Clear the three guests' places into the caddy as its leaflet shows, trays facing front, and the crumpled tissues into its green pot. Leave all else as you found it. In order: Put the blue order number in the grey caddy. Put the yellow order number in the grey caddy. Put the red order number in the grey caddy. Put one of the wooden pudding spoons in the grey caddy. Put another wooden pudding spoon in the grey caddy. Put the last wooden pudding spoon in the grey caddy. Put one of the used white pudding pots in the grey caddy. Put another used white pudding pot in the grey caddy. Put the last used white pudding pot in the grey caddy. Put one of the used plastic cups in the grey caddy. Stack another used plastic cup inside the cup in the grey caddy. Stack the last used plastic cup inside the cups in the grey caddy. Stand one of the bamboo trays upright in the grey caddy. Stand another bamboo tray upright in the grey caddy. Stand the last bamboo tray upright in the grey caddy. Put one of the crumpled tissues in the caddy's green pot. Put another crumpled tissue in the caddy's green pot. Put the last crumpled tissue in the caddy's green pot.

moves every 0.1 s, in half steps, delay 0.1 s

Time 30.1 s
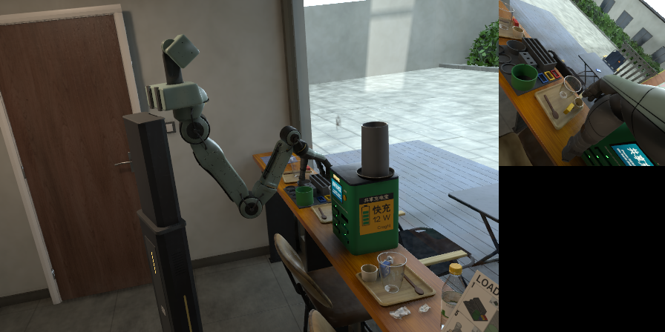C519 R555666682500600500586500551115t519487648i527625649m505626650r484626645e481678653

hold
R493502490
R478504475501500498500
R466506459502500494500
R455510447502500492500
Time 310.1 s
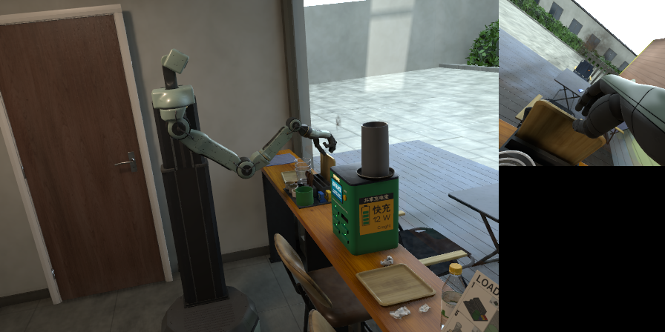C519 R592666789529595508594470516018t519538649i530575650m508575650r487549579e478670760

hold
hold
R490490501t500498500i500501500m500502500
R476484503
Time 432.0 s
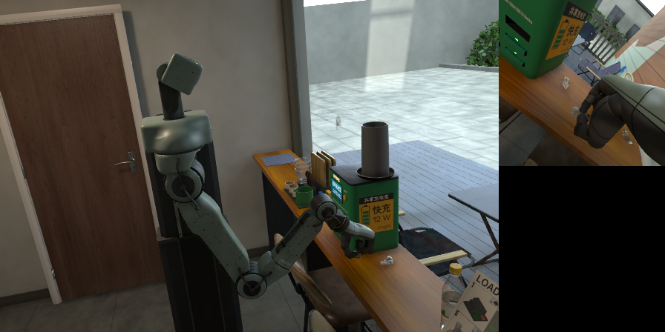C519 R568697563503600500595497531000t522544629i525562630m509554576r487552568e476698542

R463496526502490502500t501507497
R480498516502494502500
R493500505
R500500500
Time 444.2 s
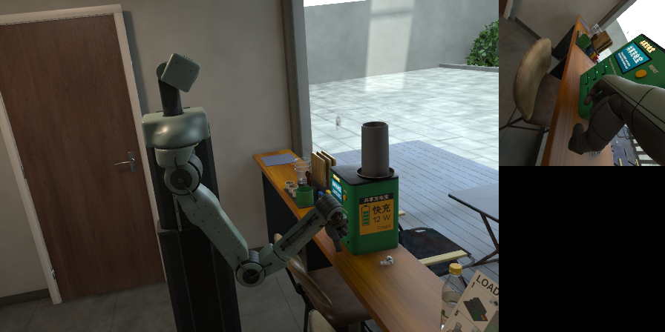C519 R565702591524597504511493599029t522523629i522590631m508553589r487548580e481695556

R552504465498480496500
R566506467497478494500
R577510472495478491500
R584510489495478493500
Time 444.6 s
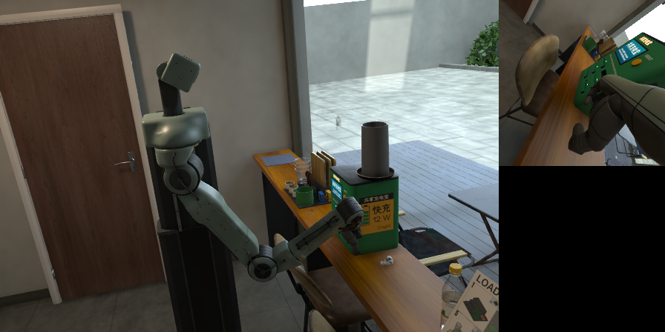C519 R579704584528596507494495600029t522523629i522590631m508553589r487548580e493687553

R586508505497480494500
R583506513497482492500
R575508512497484494500
R569512509497486494500
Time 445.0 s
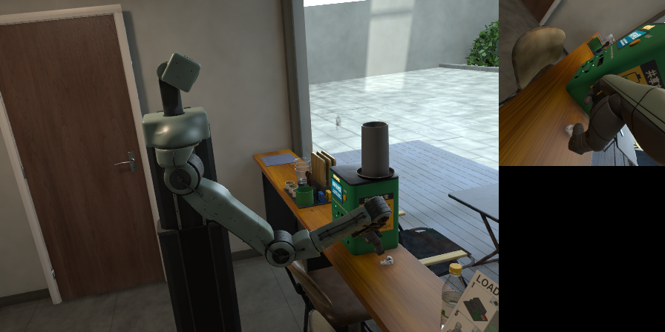C519 R600706586530595509478498597030t522523629i522590631m508553589r487548580e509674553

R561520509497488494500
R549528509499490494500
R529534507498494496500
R512532503
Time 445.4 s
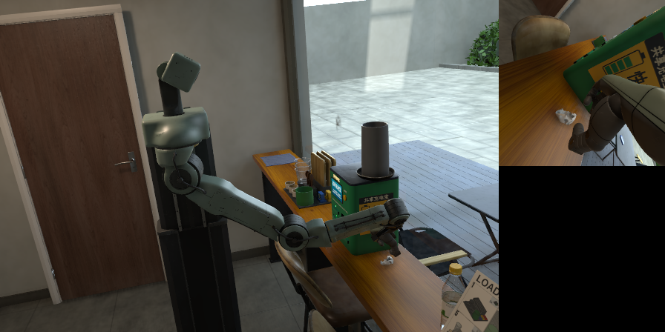C519 R609713588532594510471500596030t522523629i522590631m508553589r487548580e518663554

R502518500
R498506500500500498500
hold
R500500500
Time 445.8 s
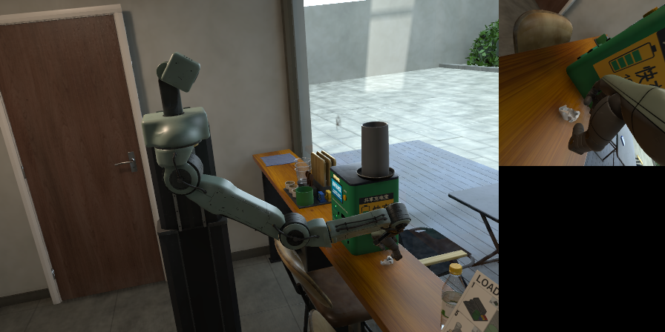C519 R609714588533594510471500596030t522523629i522590631m508553589r487548580e518663554

R500502500
R498514502
R496524504
R498528504
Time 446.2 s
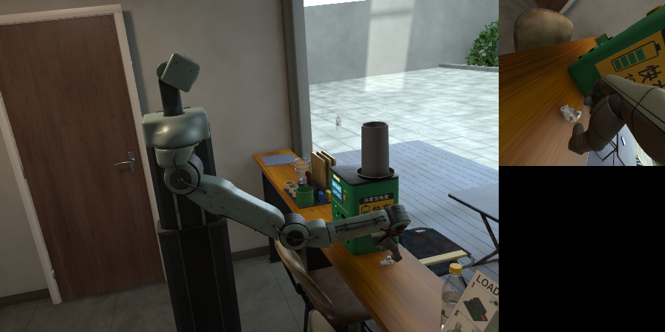C519 R609717588533594510471500596030t522523629i522590631m508553589r487548580e518664554

R498528504
R500526502
R500522500
R500516500
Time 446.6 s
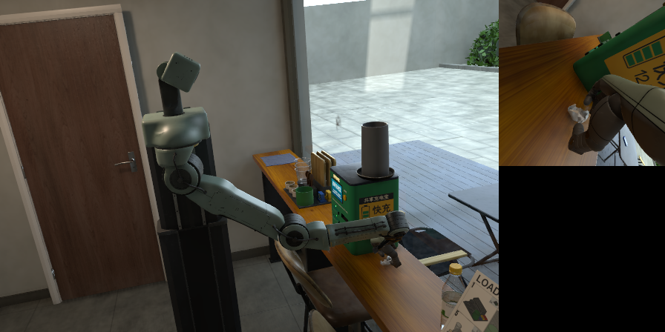C519 R609723588533594510471500596030t522523629i522590631m508553589r487548580e518664555

R498512500
R498506500
hold
hold
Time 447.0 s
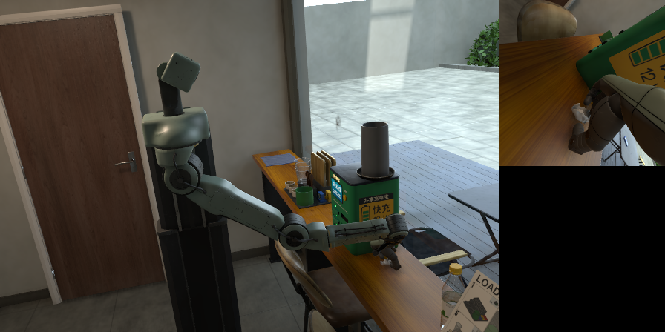C519 R608725588533594510471500596030t522523629i522590630m508553589r487548580e517664555

Rt500502500i500497500
Rt500504500i500495500
hold
Rt500504499i501495500
Rt500504499i501495500
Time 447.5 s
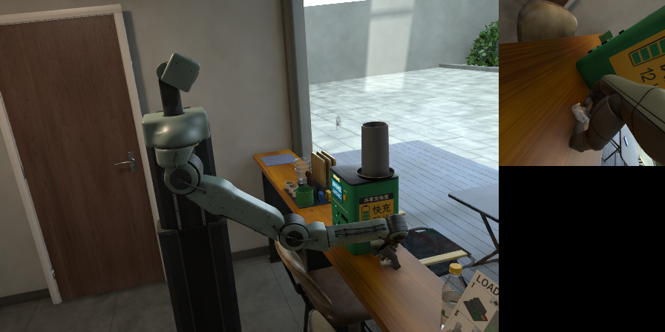C519 R608725588533594510471500596023t522527629i522585630m508553589r487548580e517664555

Rt500503500i501495500
Rt500503500i500495500
Ri500495500
Rt500503500i500495500
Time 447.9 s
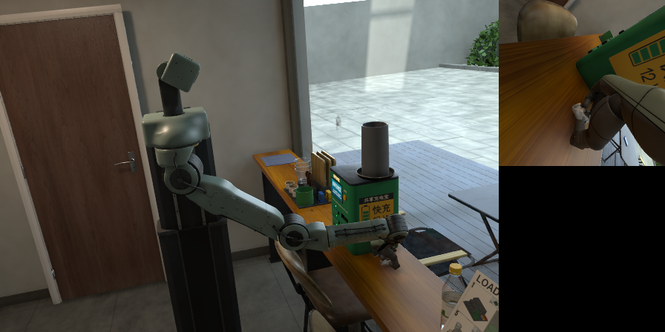C519 R608725588533594510471500596015t522531629i523578630m508553589r487548580e517664555

Rt500503500i501495500
Rt500504500i501495500
Rt500504500i501495500
Rt500504500i500495500
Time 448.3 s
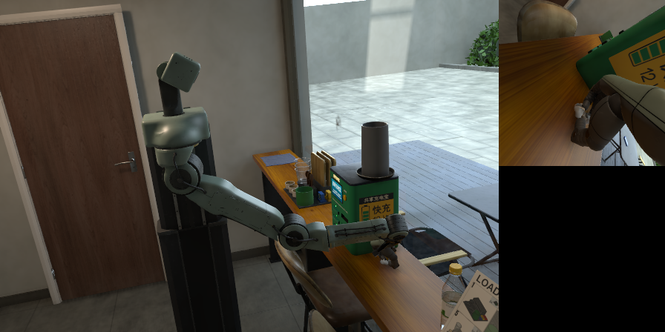C519 R608725588533594510471500596007t522536629i524572631m508553589r487548580e517664555

Rt500504500i500495500
Ri500495500
Rt500503500i501495500
Rt500504500i501495500
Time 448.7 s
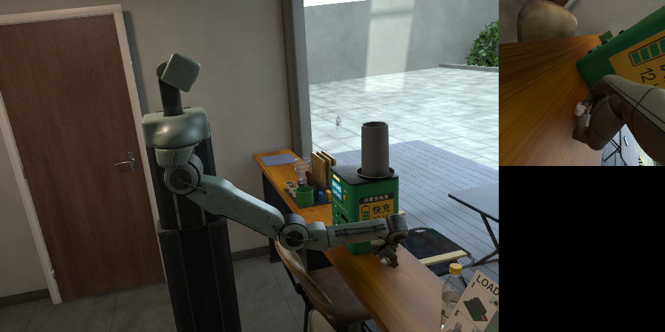C519 R608725588533594510471500596001t522539629i525566631m508552589r487548580e517664555

Rt500505500i501495500
Rt500505500i500495500
Rt500505500i500496499
Rt500505500i500497499
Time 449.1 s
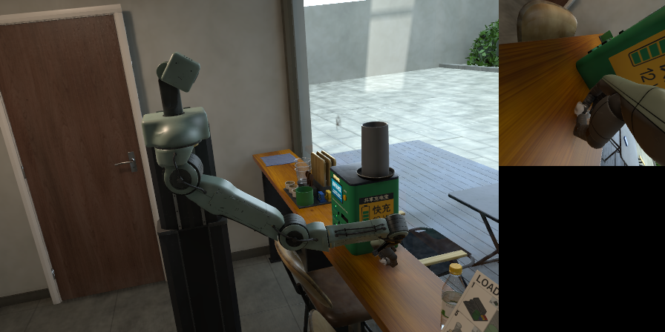C519 R608724588533594510471500596000t522544630i525562631m508552589r487548580e517664555

Rt500501499i500499499
Rt501503498i501497498m500500499r500500499
Rt501505497i501494497m500500496r500500496
Rt500506497i501494497
Rm500500496r500500496
Rm500500496r500500497
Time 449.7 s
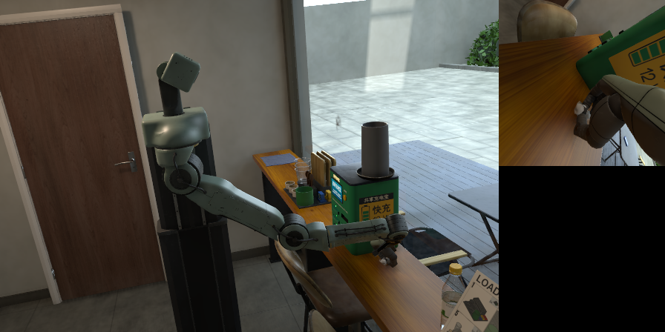C519 R608725588533594510471500596000t522544629i525562631m508553585r487548575e517664555

Rm500500496r500500497
Rm500500496r500500497
Rm500500496r500501497
R500492500t500507497i501494497m500500496r500501497
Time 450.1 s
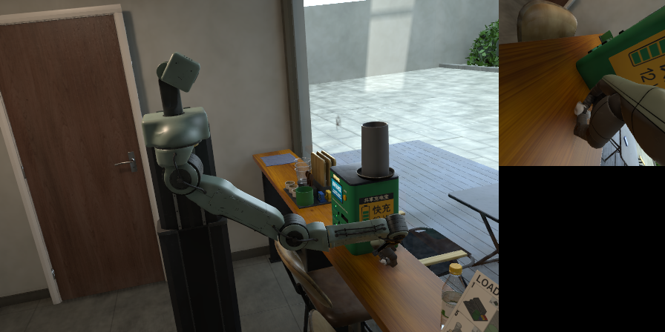C519 R608724588533594510471500596000t522544629i525562631m508553579r487549571e517664555

R500482500m500500497r500501497
R500470500t500505497i501495497m500501497r500501497
R500464500t501503498i501497498m500501499r500501498
R500456500t500504498m500500501r500501501
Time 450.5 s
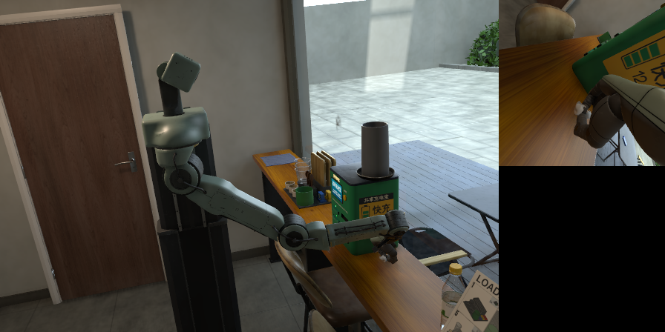C519 R608719588533594510471500596000t522544629i525562631m508554576r487550568e517664555

R500452500m500500503
R500452500500498500500r500500502
R500458500m500500502
R500472500500500500500r500499501
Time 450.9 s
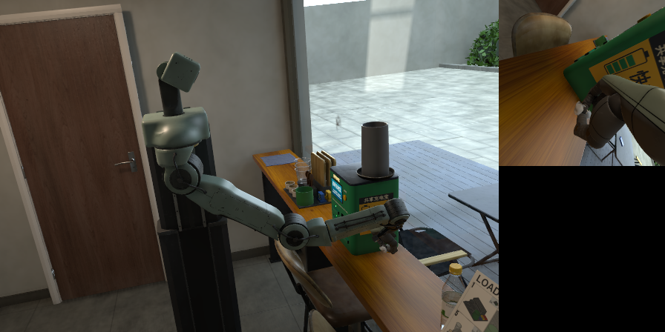C519 R609708588533594510471500596000t522544629i526562631m508553579r487550570e518663555

Rm500499501
Rr500500501
Rm500500501
hold
hold
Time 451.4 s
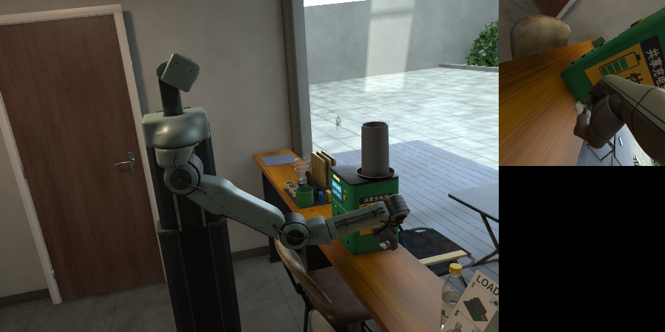C519 R608707588533594510471500596000t522544629i526562631m508553581r487550572e518663555

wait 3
R486490501
R470480499500502502500
R452480497500504502500i500496498
R436484495502504504500m500500499
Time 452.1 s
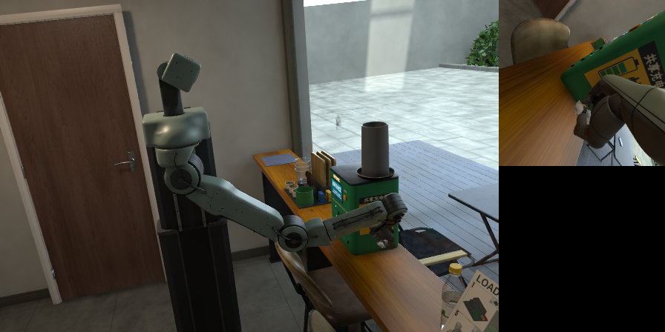C519 R604704588533594509472500596000t522544629i526562631m508553581r487550572e514669555

R422488496502506504500t501505498i501495498m500500498r500500498
R416490497501506506500t501506497i501494497m500501497r500501497
R412490499501506506500t501507497m500501497
R411488503501506506500i501494496r500501498
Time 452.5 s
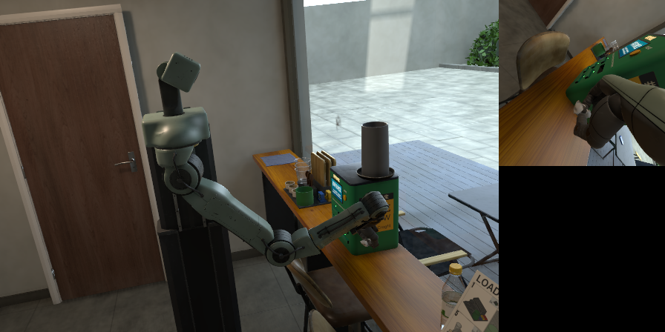C519 R584701587531595509477498597000t522544629i525561631m508554578r487551569e501682554

R419490509501504506500m500500498
R432494517501504506500
R446496520
R458496520
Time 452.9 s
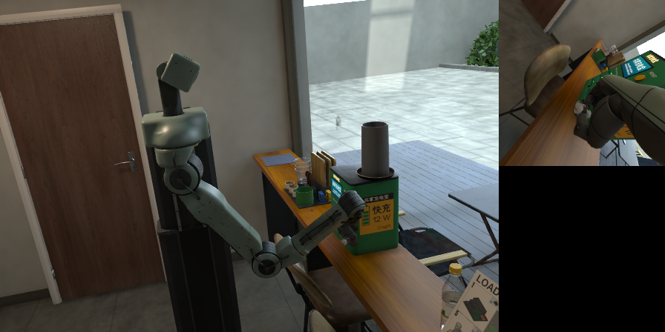C519 R568699590528595508481497598000t522544629i525561630m508554576r487551568e490689555

R477498512
Rt500506497i501495497
R500500500
R500500500500500502500t500504498i501497498m500500501
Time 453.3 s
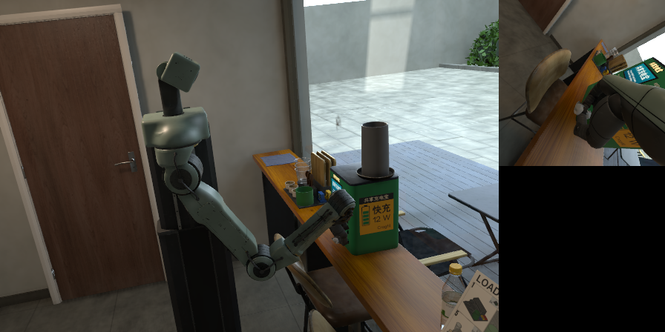C519 R565699592528596509480497598000t522544629i525561631m508554576r487551568e488691556

R500500500m500499502r500499502
Rm500499503
Rm500499503r500499503
hold
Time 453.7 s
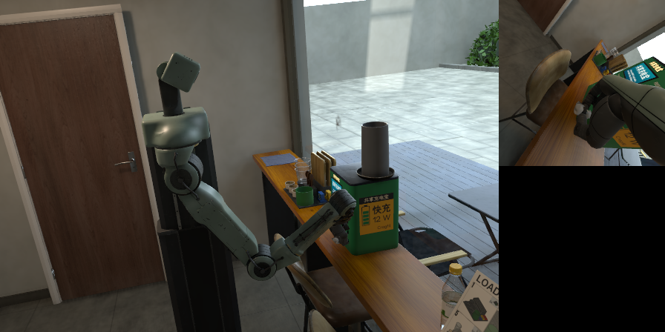C519 R565699592527596508480497598000t522544629i526562631m508553578r487551570e489690556

Rm500500502
hold
hold
B495500500
B487500500
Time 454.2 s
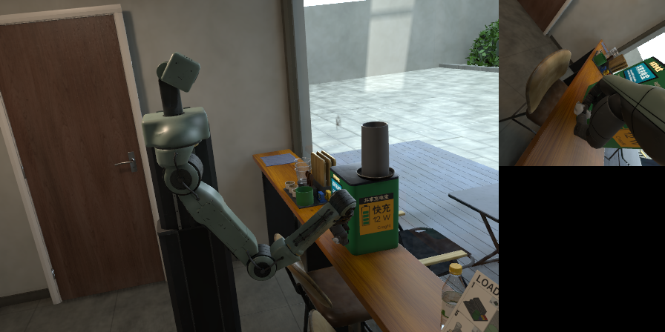C519 R565699592527596509480497598000t522544629i526562631m508553581r487550571e489690557

B478500500
B470500500
B462500500
B456500500
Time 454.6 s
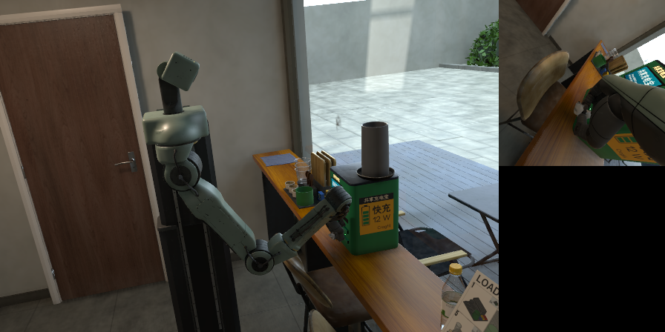C519 R563699605527596509480497598000t522544629i526562630m508553581r487550571e486690569

B451500500
B446500500
Ri500497498 B442500500
Ri500498499 B440500500
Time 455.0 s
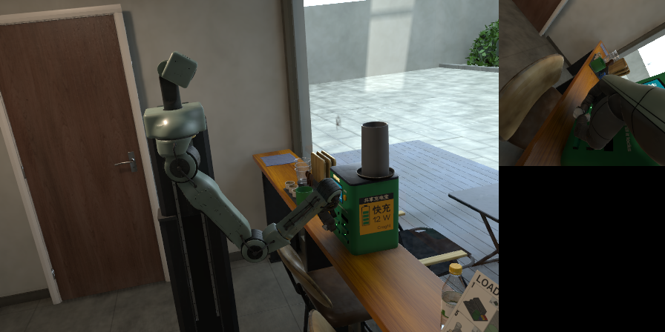C519 R559699628527596509481497598000t522541630i526560629m508553581r487550571e482690593

B440500500
Rt501507497i500498499m500500499 B440500500
Rt501505498i500498500 B442500499
B445500499
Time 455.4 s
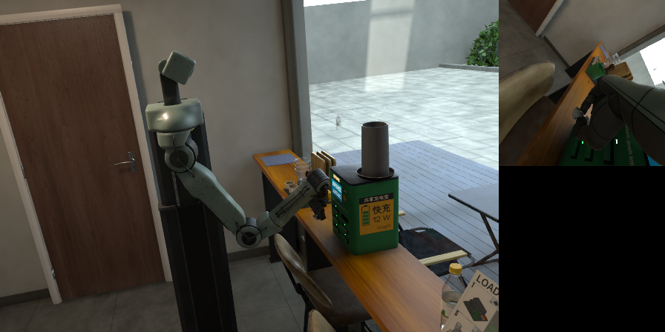C519 R553699656527596509481496598000t522541630i526559629m508553580r487550571e478690618

Rt501511496 B449500501
Rt501508497i501498499r500500499 B455500500
Rt501507497m500501499 B461500500
Ri500498499 B468500500
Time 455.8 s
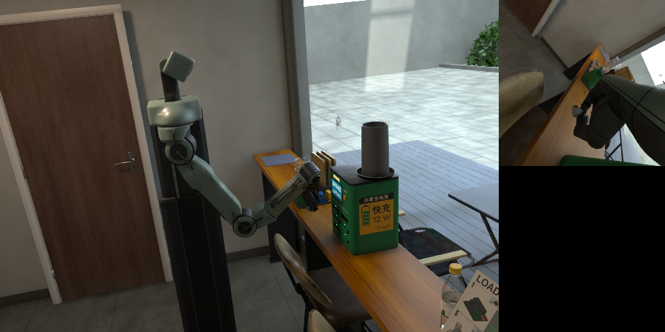C519 R550699677527596508480497598000t522543630i526560630m508553579r487550570e474690639

Ri500497499 B476500500
Rm500499501r500500501 B485500499
B493500500
hold
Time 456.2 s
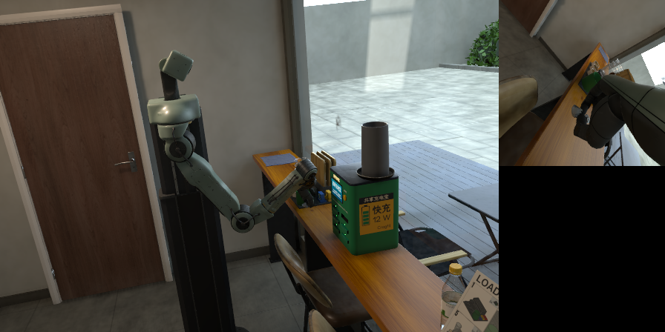C519 R549699683527596508481497598000t522543630i526560630m508553580r487550571e472690647

Rm500500501
hold
hold
hold
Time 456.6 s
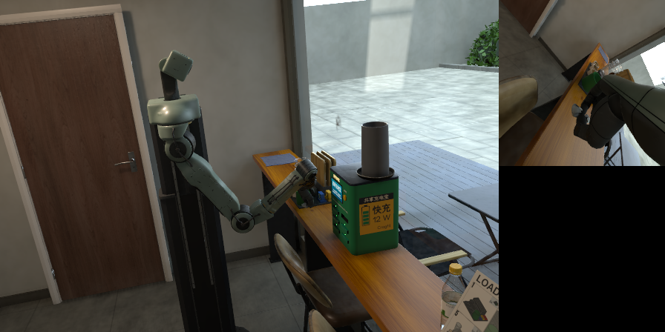C519 R549699682527596508480497598000t522543630i526560630m508553581r487550571e472690646

hold
hold
R502498522500502502500
R503494549499506506500
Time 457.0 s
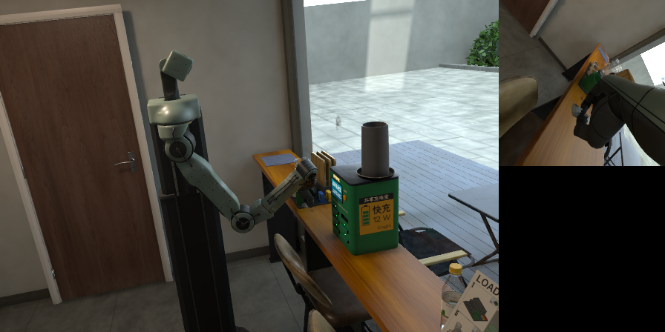C519 R549699686526596508482497598000t522543630i526560630m508553581r487550571e473690647

R503492567497508510500
R506492579497510510500
R506490595499512512500
R507486607499514512500
